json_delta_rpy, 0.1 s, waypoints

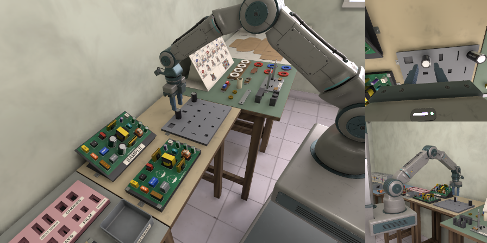R 670 103 885, 0 0 -100, 21 -98 0, 41. Base. Camera 99 608 1398, 57 -53 -63, -73 -68 -9

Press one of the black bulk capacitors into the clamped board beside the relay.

{"arm": {"position": {"x": 0.2, "y": 0.1, "z": -37.4}, "rotation": {"roll": 0.1, "pitch": 0.0, "yaw": 0.5}}}
